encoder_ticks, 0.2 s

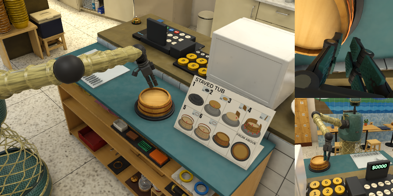R joints 141 59 23 89 97 58 -123, 796 -658 112, 29 -21 -93, 61 79 1, 18. Torso joints 506. Camera -227 -1496 1052, 59 51 -62, 65 -76 0
3651,2724,2305,3060,3148,2707,644,18,506

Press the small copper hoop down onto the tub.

3651,2726,2305,3058,3149,2707,640,18,506
